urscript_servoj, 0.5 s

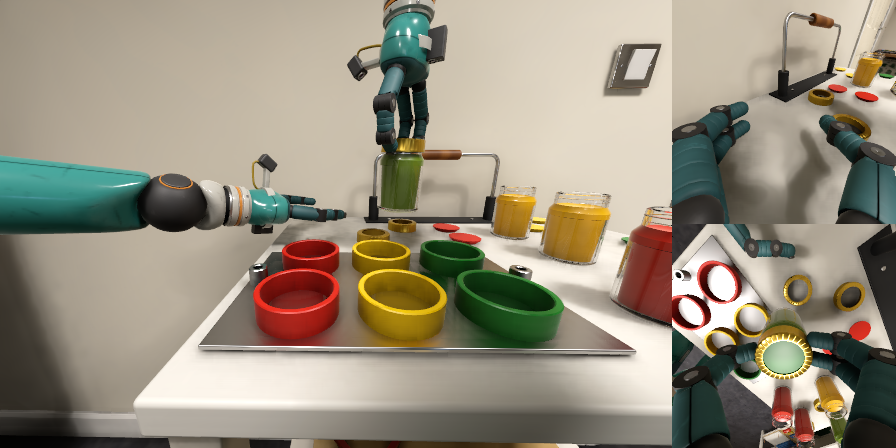R joints 151 80 -109 114 115 -81 109, 463 -216 949, 1 0 -100, 62 -79 1, 48, tips 0 -34 135, 12 30 132, -12 32 132. L joints 91 42 -72 90 132 0 29, 598 -139 845, 36 -92 -16, -93 -37 -1, 78, tips 0 49 145, 12 -47 146, -12 -47 147. Torso joints 357. Base. Camera 180 -30 928, 92 -31 -25, -32 -95 0
servoj([2.6332, 1.3922, -1.9027, 1.9875, 2.0141, -1.4149, 1.9038]) # right
rq_move(158) # right
set_thumb([0.000, -0.034, 0.135]) # right
set_index([0.012, 0.030, 0.132]) # right
set_middle([-0.012, 0.032, 0.132]) # right
servoj([1.5825, 0.7308, -1.2647, 1.5713, 2.2964, 0.0001, 0.5011]) # left
rq_move(97) # left
set_thumb([0.000, 0.049, 0.145]) # left
set_index([0.012, -0.047, 0.146]) # left
set_middle([-0.012, -0.047, 0.147]) # left
set_torso([0.357])
set_base([0.000, 0.000, 0.0000])

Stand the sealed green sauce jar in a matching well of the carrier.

servoj([2.6281, 1.6656, -1.8655, 2.3093, 1.9512, -1.4621, 1.6811]) # right
rq_move(188) # right
set_thumb([0.000, -0.003, 0.120]) # right
set_index([0.012, 0.010, 0.124]) # right
set_middle([-0.012, 0.008, 0.122]) # right
servoj([1.5807, 0.7304, -1.2630, 1.5707, 2.2957, -0.0008, 0.5005]) # left
set_thumb([0.000, 0.048, 0.145]) # left
set_base([0.000, 0.000, 0.0001])
